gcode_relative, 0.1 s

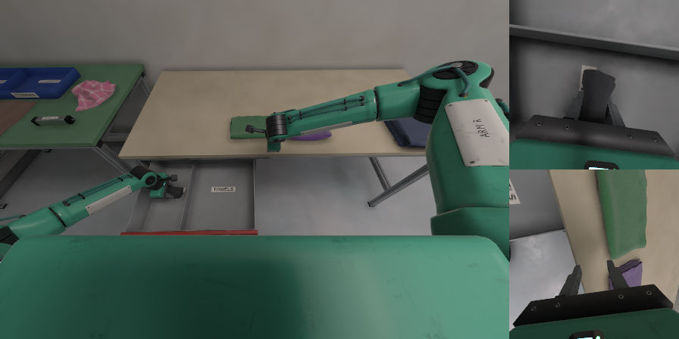R 621 -70 870, 49 0 -87, 87 1 49, 49. L 489 420 644, 13 -10 -99, -99 0 -13, 38. Base. Head 0 57. Camera 124 1 1428, 54 0 -84, 0 -100 0

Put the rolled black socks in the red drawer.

T1 G91 G1 X0.3 Y0.3 Z-0.2
T2 G91 G1 X0.0 Y0.9 Z9.2 A0.0 B0.0 C0.0 S78.0
